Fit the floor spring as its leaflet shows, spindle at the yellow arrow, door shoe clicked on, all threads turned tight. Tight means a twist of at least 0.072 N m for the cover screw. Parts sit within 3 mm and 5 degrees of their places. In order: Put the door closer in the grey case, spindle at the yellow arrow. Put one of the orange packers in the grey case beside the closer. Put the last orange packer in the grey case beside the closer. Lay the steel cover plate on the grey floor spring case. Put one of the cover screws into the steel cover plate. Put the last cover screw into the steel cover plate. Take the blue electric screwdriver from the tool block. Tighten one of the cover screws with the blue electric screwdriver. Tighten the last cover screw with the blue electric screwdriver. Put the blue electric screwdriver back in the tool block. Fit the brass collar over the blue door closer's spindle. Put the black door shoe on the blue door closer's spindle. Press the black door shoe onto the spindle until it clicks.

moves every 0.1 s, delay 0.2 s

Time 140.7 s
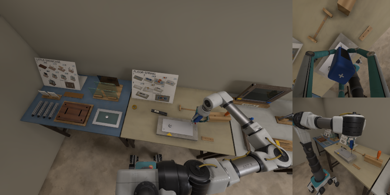C560 R595742341499600499496499400042t500475698i525515699m476515699e639663265

hold
R499501499500501500500
hold
R499502499
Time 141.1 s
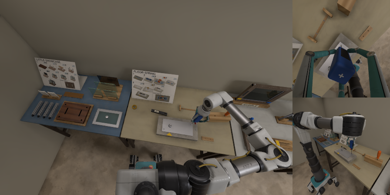C560 R595742341499600499496499400042t500475698i525515699m476515699e639663265

hold
hold
R499501499
hold
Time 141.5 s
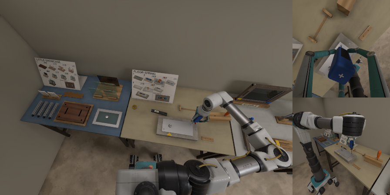C560 R595743341499600499495499400042t500475698i525515699m476515699e639663265

hold
R499502499
hold
hold
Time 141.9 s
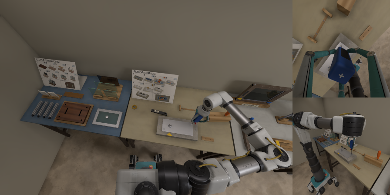C560 R595743341499600499495499400042t500475698i525515699m476515699e639663265

R499501499
R499501499500501500500t501511498i476491493
hold
hold
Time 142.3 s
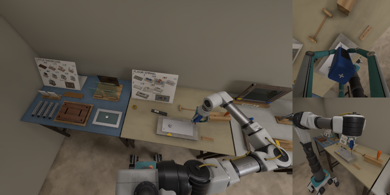C560 R595743341499600499495499400042t500475698i525515699m476515699e639663265

R499502499
hold
hold
R499501498
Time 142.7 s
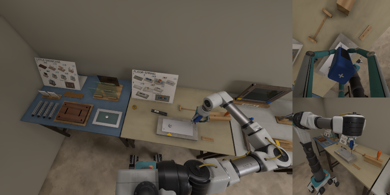C560 R595743341499600499494499400042t500475699i525515699m476515699e639664265

hold
hold
R499502499
hold
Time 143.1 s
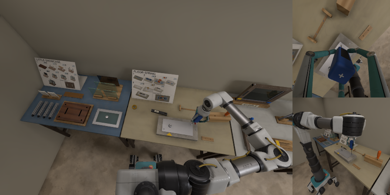C560 R595743341499600499494499400042t500475699i525515699m476515699e639663265

R499501499500501500500
hold
hold
R499502499
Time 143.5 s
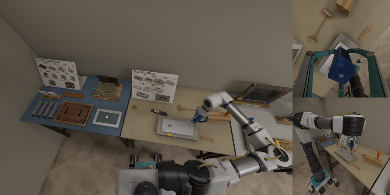C560 R595743341499600499494499400042t500475699i525515699m476515699e639663265

hold
hold
R499501499
hold
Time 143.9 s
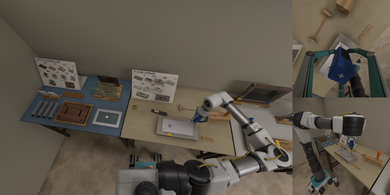C560 R595743341499600499494499400042t500475699i525515699m476515699e639664265

hold
hold
hold
hold
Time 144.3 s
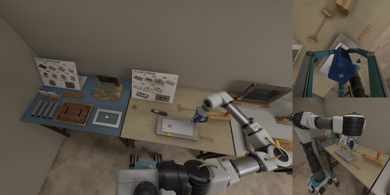C560 R595743341499600499494499400042t500475699i525515699m476515699e639664265

R499502499
hold
R499501499500501500500
hold
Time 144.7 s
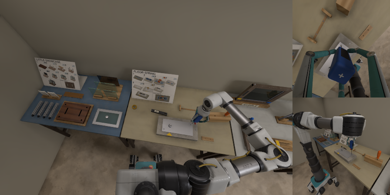C560 R595743341499600499494499400042t500475699i525515699m476515699e639664265

R499502499
hold
hold
R499501499
